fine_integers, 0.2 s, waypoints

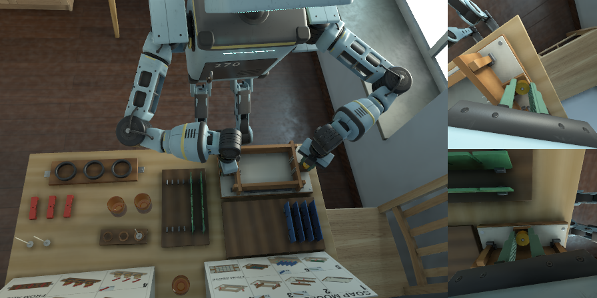R 421 -101 843, -1 0 -100, -99 -10 1, 24. L 448 217 845, 1 0 -100, 74 67 0, 26. Base. Camera 861 -299 1914, -43 18 -88, 18 98 11
42135,-10099,84251,23275,-21035,-56,2442,44793,21696,84491,12712,28669,24,2607,0,0,0

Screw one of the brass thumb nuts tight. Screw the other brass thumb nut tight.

42125,-10113,84251,23237,-21084,-51,3542,44793,21698,84692,12688,28678,20,3607,1,47,2
